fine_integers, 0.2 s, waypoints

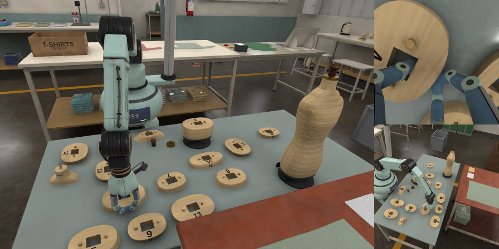R 563 -100 18, 4 0 -100, 100 8 4, 22, tips 0 -43 146, 5 5 145, -5 5 145. Base. Camera 1112 -90 635, -82 29 -49, 31 95 3
56328,-10018,1753,21163,22832,488,2218,0,-4305,14610,526,478,14513,-531,473,14496,0,0,0

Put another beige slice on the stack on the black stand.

56164,-9746,3053,21172,22841,463,2361,0,-2030,13959,-1731,-1007,12627,1688,-964,12637,-4,-1,0
